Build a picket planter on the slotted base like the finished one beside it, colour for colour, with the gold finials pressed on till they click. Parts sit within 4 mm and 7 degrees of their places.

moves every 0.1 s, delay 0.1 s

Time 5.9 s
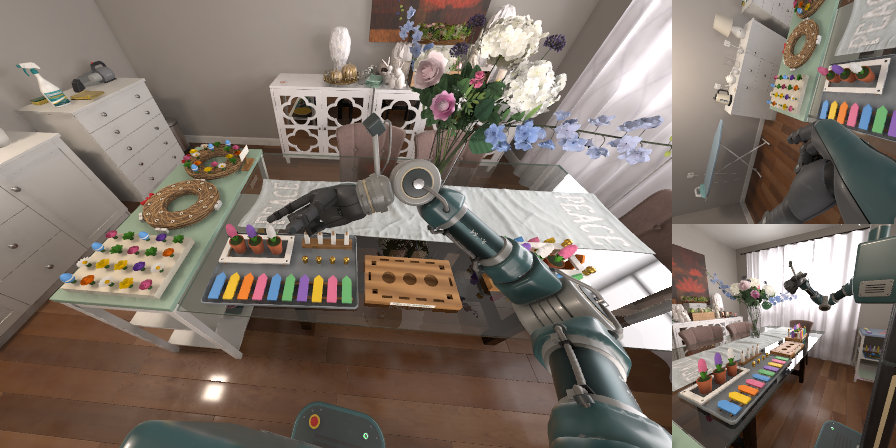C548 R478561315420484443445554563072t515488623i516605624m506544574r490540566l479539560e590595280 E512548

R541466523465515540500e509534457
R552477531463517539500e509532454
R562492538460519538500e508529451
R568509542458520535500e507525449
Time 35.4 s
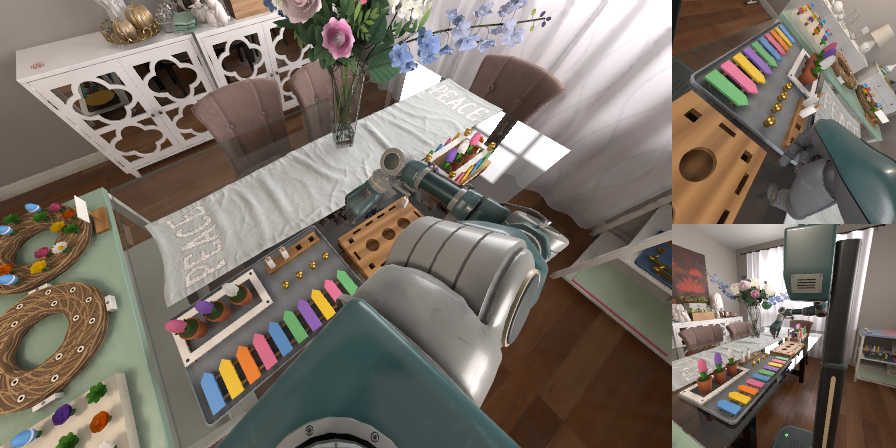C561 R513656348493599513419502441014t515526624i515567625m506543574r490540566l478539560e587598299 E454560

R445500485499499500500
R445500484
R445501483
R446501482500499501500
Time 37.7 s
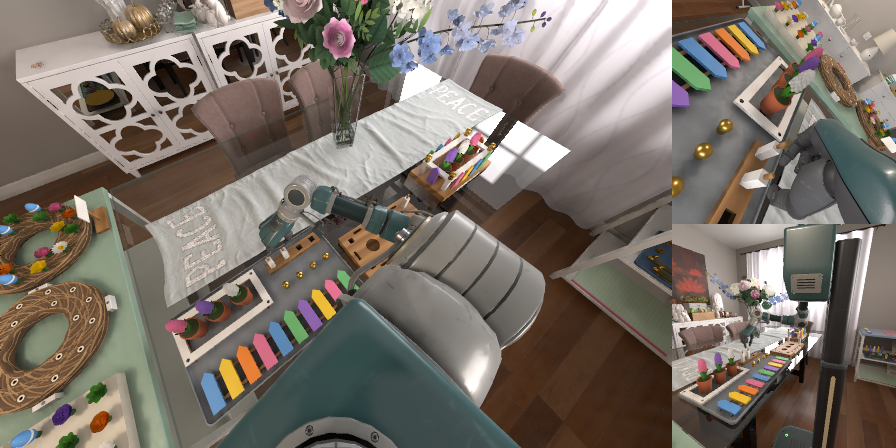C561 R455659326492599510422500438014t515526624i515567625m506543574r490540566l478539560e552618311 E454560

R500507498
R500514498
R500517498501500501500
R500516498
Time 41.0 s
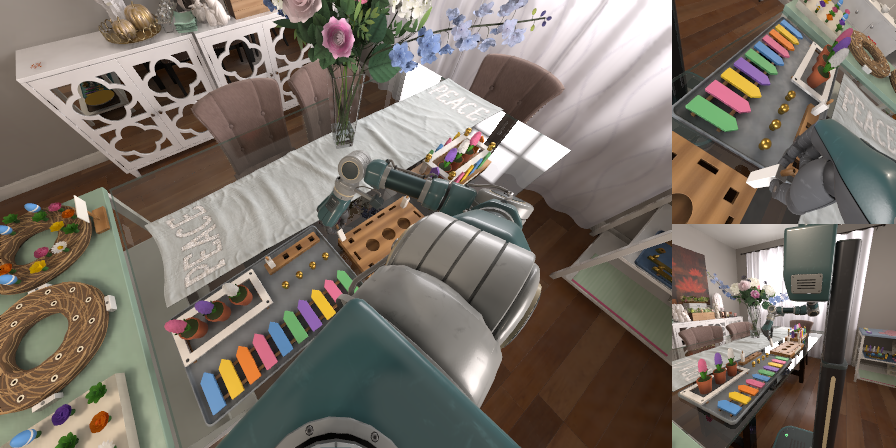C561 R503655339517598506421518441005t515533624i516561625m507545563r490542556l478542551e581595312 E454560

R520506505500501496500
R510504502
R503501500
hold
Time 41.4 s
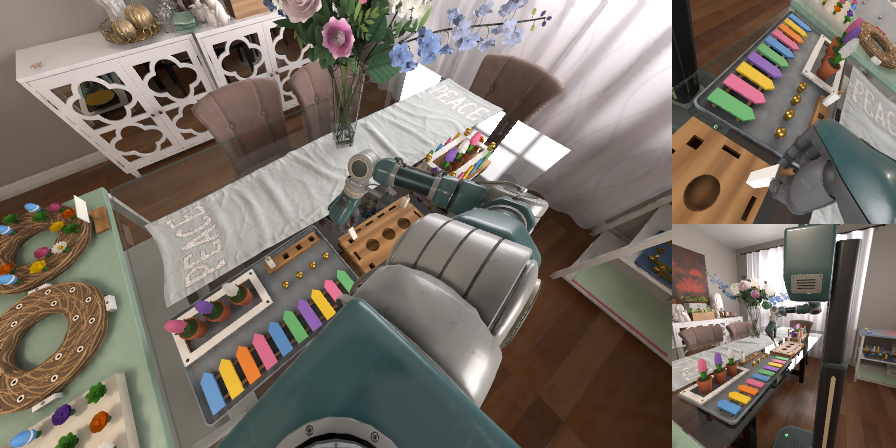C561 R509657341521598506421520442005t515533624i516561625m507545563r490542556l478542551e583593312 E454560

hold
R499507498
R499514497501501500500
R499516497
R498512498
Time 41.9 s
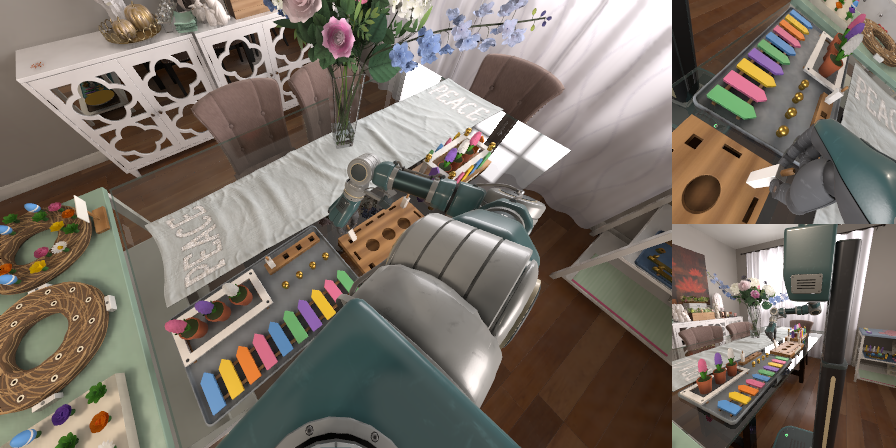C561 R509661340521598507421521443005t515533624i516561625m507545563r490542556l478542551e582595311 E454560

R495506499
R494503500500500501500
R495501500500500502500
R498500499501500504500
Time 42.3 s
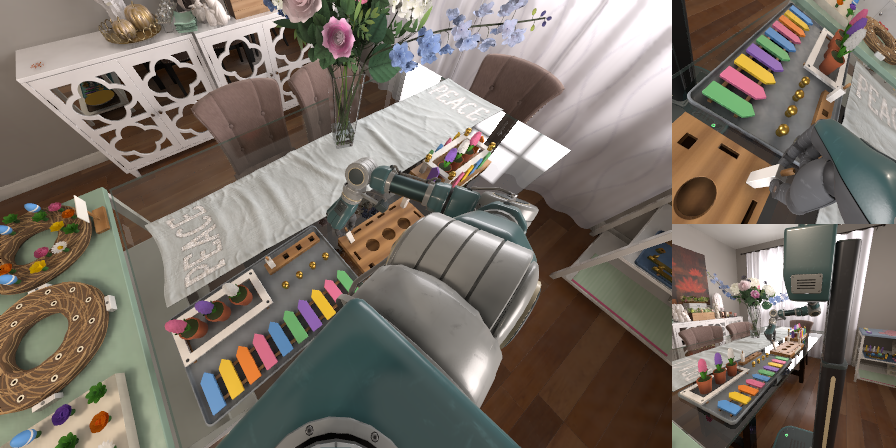C561 R507663341520598506421520443005t515533624i516561625m507545563r490542556l478542551e581597311 E454560

R504500498502500509500
R509501496502500514500
R513503496503500516500
R513504497503500516500
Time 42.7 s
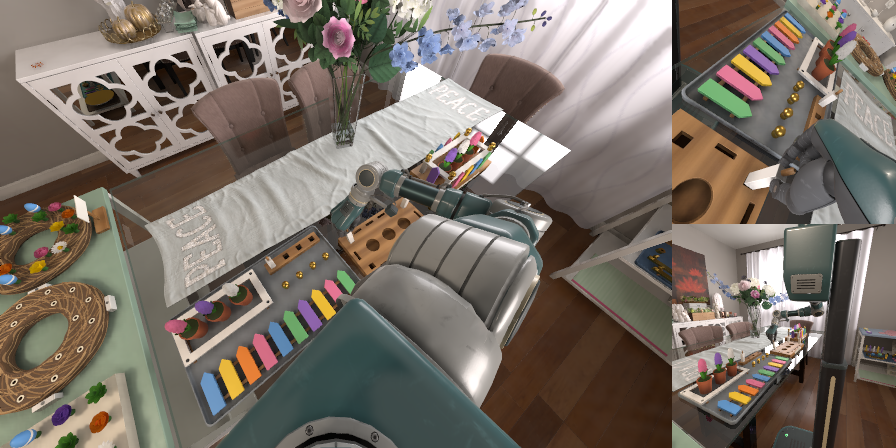C561 R509664340503600509418508443005t515533624i516561625m507545563r490542556l478542551e587597302 E454560

R510506498502500511500
R506507498501500506500
R503507499501500502500
R501505499
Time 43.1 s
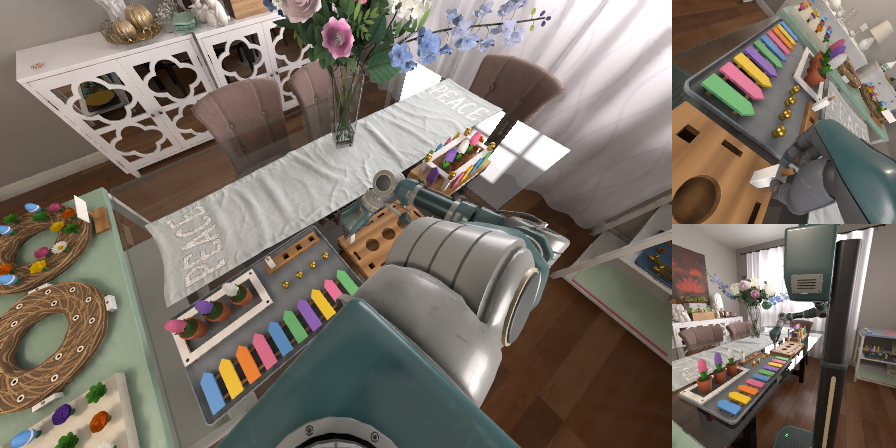C561 R512667340492599512418500443005t515533624i516561625m507545563r490542556l478542551e589599295 E454560

R500503499
R499501499
hold
hold
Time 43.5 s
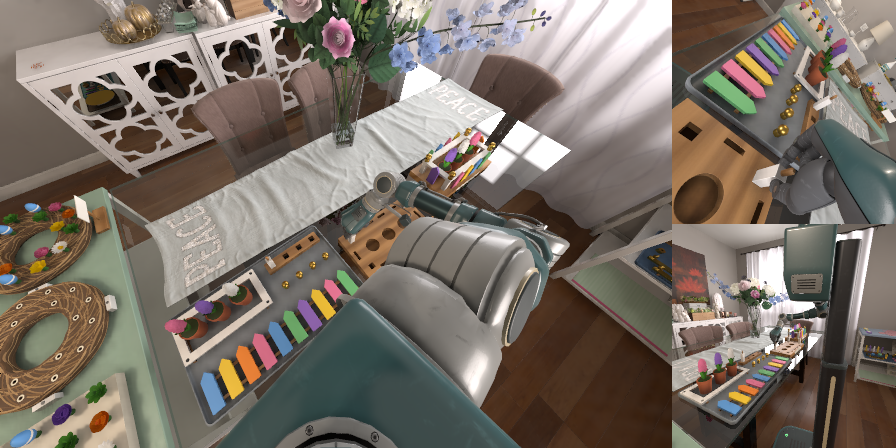C561 R512667340492599512418500443005t515533624i516561625m507545562r490542556l478542551e589599295 E454560

hold
R499500499499500500500t501509498i501492498r500501500
Rt500503499i500497499
R500500499499500499500t500499500i500501500r500499500
R500500499499500498500i500501500r500499500
R499500500498500498500t500498500i500502500
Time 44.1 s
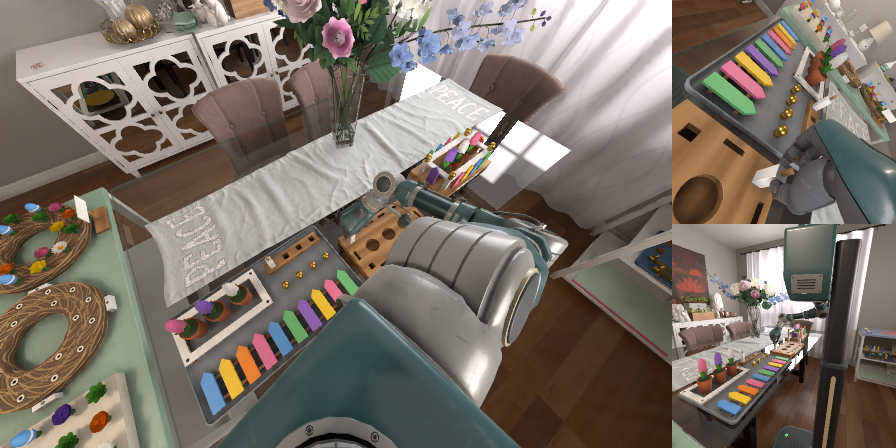C561 R512667340492599510418500443007t515532624i515563625m507545562r490542556l478542551e588599296 E454560

R499498500t500498500i500502500
R500491500t500497500i500503500
R499482499t500496500i500502500m500500502r500499502l500499501
R497473498m500499507r500499506l501497503
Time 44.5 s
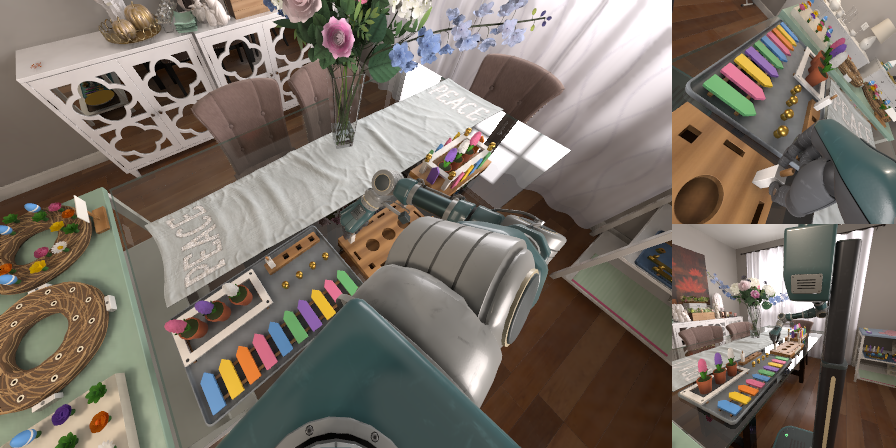C561 R512665340494599509418500443011t515529624i515565625m507545563r490542556l478542551e589597297 E454560

R492467496i500501500m500498508l501498505
R478468492500499500500
R464473488m499501504r500500502l500500502
R454482485500499500500m500500502r500500502l500500502
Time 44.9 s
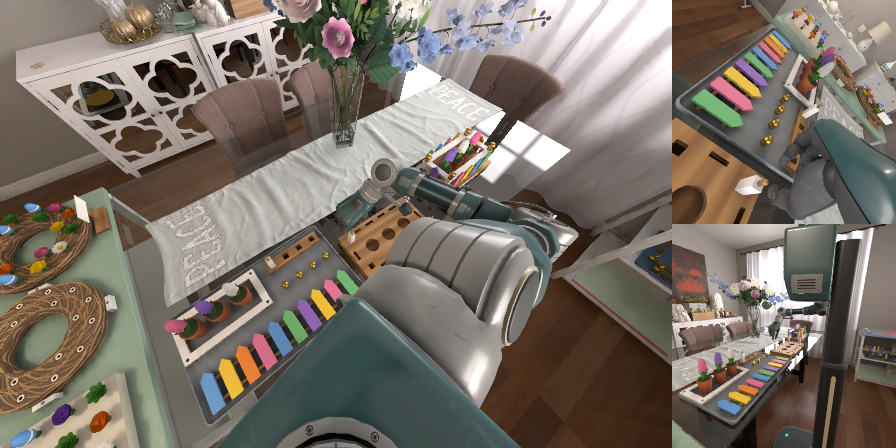C561 R506653338494599509418500442013t515527624i515567625m507543570r491541562l479539556e588595302 E454560

R450490483501499501500m500500502
R449497482501498501500m500500502r499500502l500500502e472519518
R449500482m500500502r499500502l500500502e467525514
R449503482500499501500e463528511
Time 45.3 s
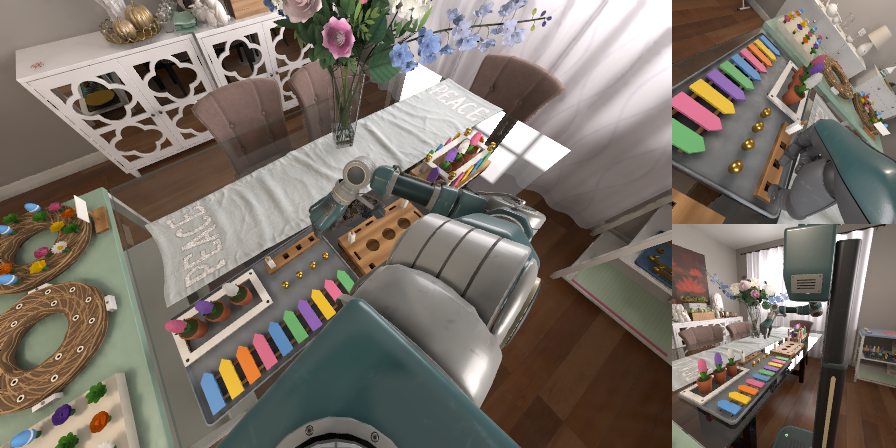C561 R486649331493599510419500441013t515527624i515567625m506543573r490540564l479539558e577602310 E454560

R450505482501499501500l500500502e461528508
R451507482r500500501e459527505
R453508483501499501500e459525502
R457509484e462521499
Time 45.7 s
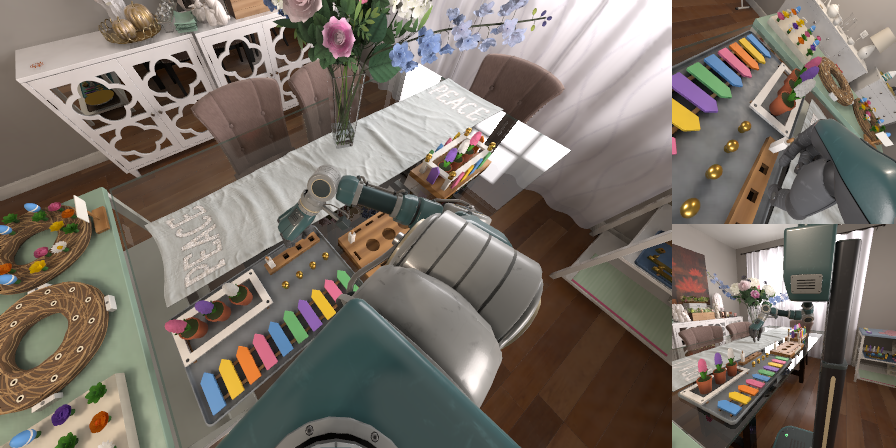C561 R465651324493599510420500440013t515527624i515567625m507543574r490540566l478539560e560613313 E454560

R462509485500499501500e465517498
R468509487500499501500l501500500e470514497
R473509489
R479510492501499500500
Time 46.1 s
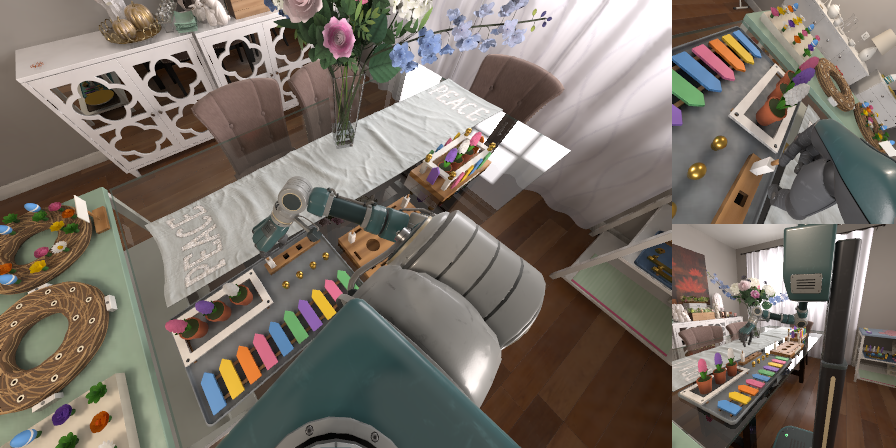C561 R450655319492599510421500439013t515527624i515567625m507543574r490541566l479539560e548619311 E454560

R484509494
R492506496
R498502497500500501500
hold
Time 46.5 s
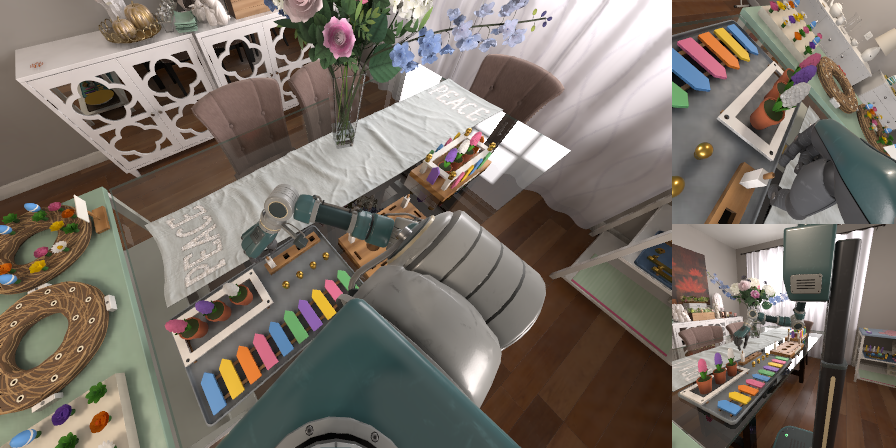C561 R445659318492599511421500438013t515527624i515567625m507543574r490541566l479539560e544621311 E454560

R500499499
R499500499
R500507499
R500514499500499500500
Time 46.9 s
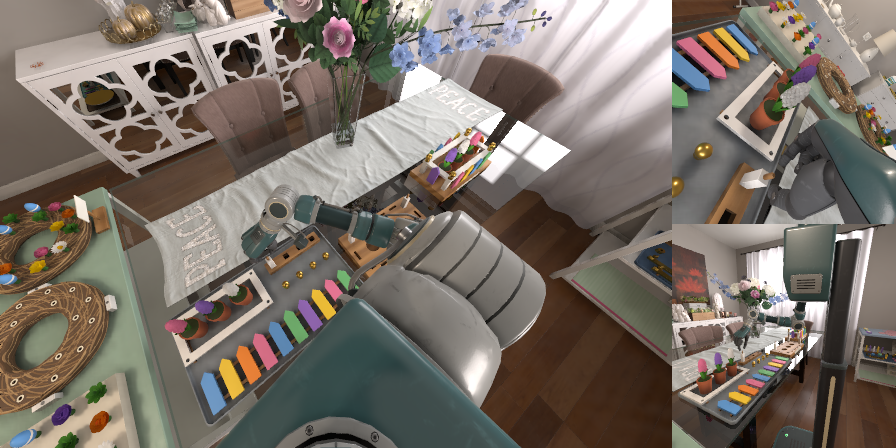C561 R444659318491599511421500438013t515527624i515567625m507543574r490541566l479539560e544621310 E454560

R501517498500498501500
R500516498
R501514498
R500511499501499500500
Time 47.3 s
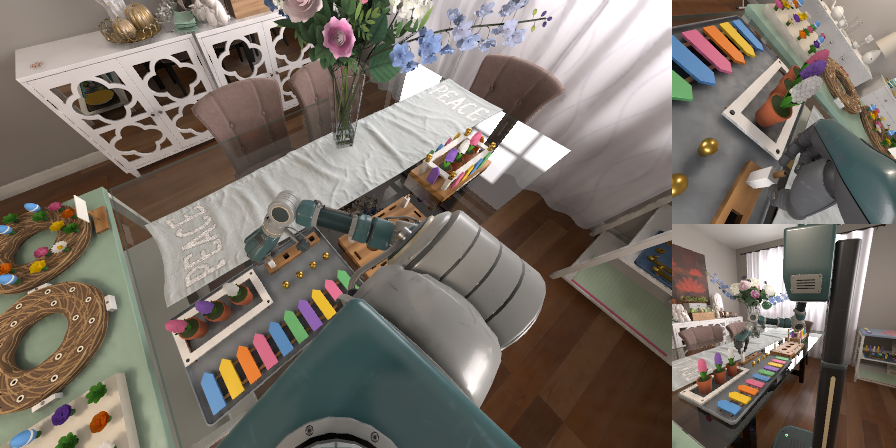C561 R444666318490599510423499437013t515527624i515567625m507543574r490541566l479539560e544622309 E454560

R500506499
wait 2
Rt500502500i499499500
Rt501504500i500496500
Rt500504500
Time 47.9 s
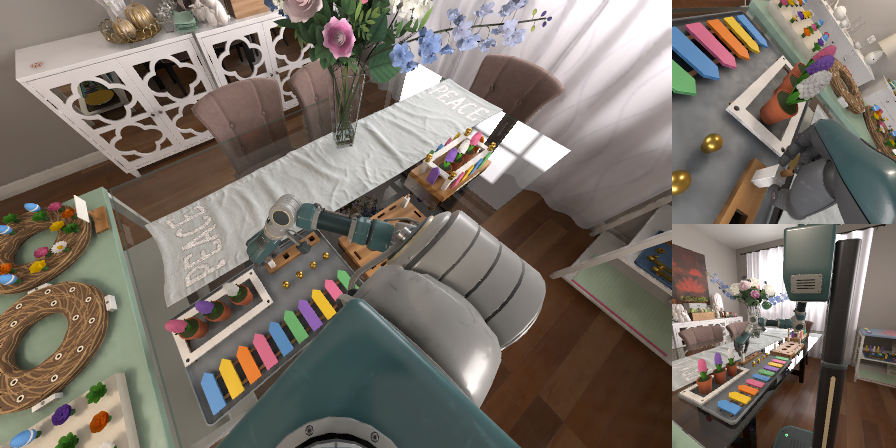C561 R444668318490599511423499436012t515528624i515567625m507543574r490541566l479539560e544622309 E454560

Rt500504500i500496500
Rt500503500i500496500
Rt500503500i500496500
Rt500499500i500499500
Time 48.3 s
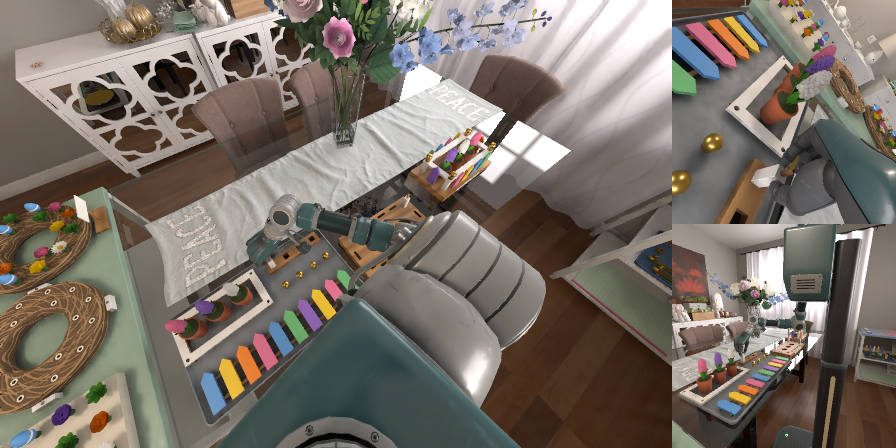C561 R444668318490599511423499436006t515531624i515563625m507543574r490541566l479539560e544622309 E454560

Rt501504499i501495499r500500499l500500499
Rt501510497i502491497m500500497r500500497l500500497
Rt501513496i502489496l501500497
R500498499m500500497r500500497
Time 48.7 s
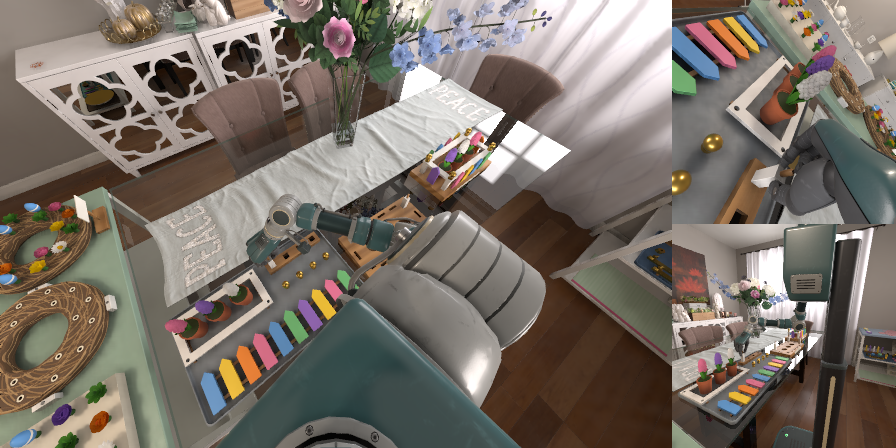C561 R445668318490599511423499436005t515532624i516561625m507543572r490541564l479539558e544622309 E454560

R500487499t501513496i501489496m500500497r500500497l501501497
R503477499m500500497
R518475499498501501500m500500497r500500497
R535481500496501500500m500500497r500501497l500500498
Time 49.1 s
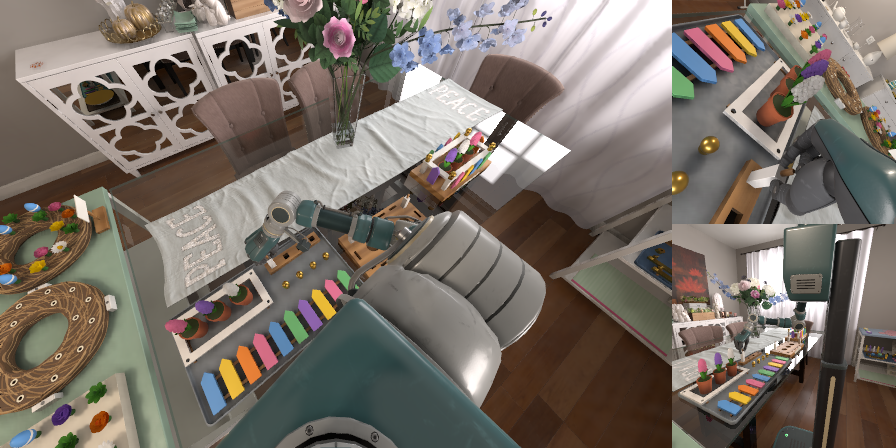C561 R446662318490599511423499436004t515533624i516561625m507543569r490540561l479540555e547620310 E454560

R548487501495501500500e546483497
R553490501494501500500m500500497r500501497l500500498e550479494
R555493501494502500500e551475492
R554494501495502500500m500500497r500501498l500501498
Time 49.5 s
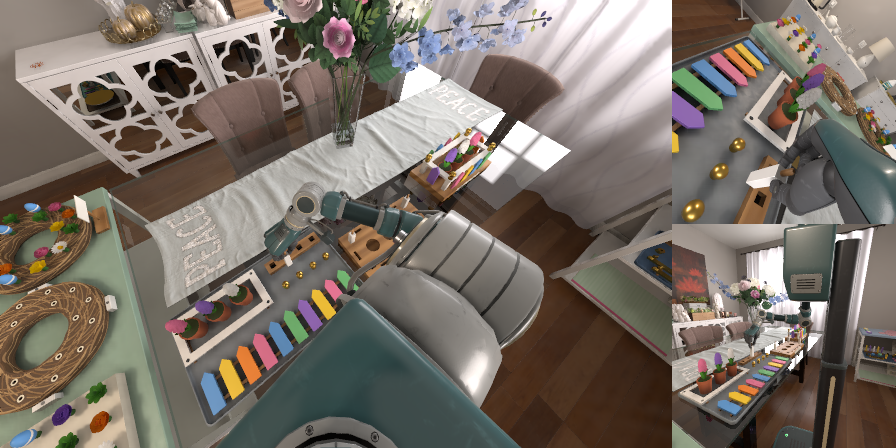C561 R465657318489599503422494438004t515533624i516561625m507544566r490541558l479540553e567612308 E454560

R554496501495501500500
R554496501494501500500
R554497501494501500500m500501499r500501499l500501499e540469483
R554497501494501500500e535473477
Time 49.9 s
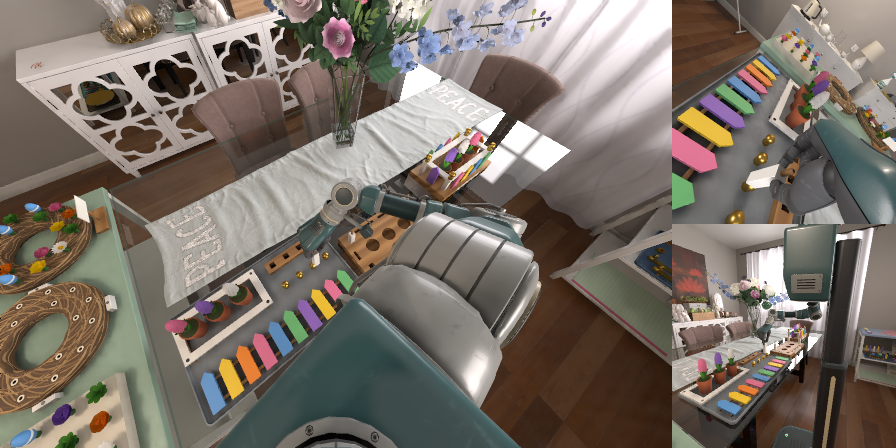C561 R488655319489599496421488440004t515533624i516561625m507544563r490542557l478541551e585599303 E454560

R554498501495501500500e529478474
R552499501495501500500
R548500501495501500500
R544501501495501500500
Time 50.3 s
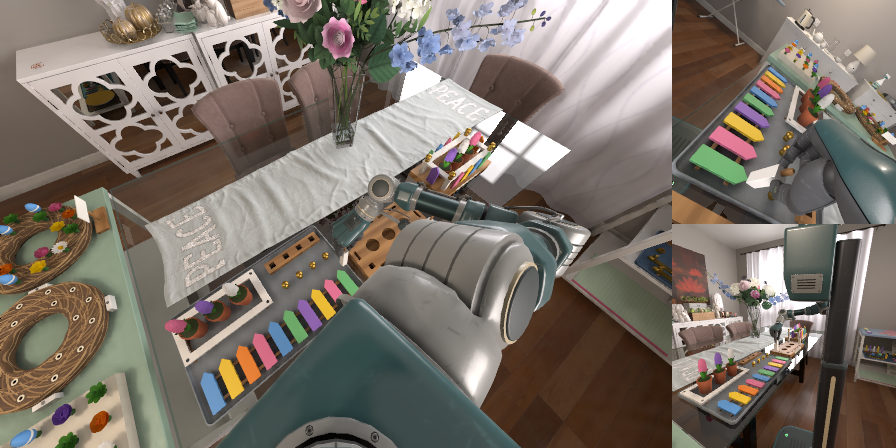C561 R507654319488599490420484442005t515533624i516561625m507545563r490543556l478542550e594592295 E454560

R538502501496501499500
R532503500496501499500
R525505500
R518506500498500500500
